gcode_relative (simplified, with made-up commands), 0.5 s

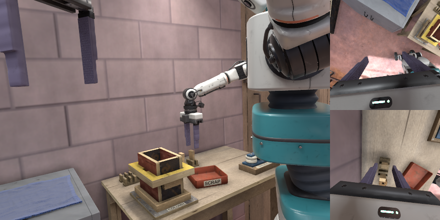R 431 -393 108, 0 0 -100, -81 59 0, 55. L 416 405 450, 0 0 -100, 0 -100 0, 128. Base. Camera 127 675 431, 38 -92 -12, -92 -37 -6

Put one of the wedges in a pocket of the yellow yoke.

T1 G91 G1 X-0.1 Y0.4 Z-35.4
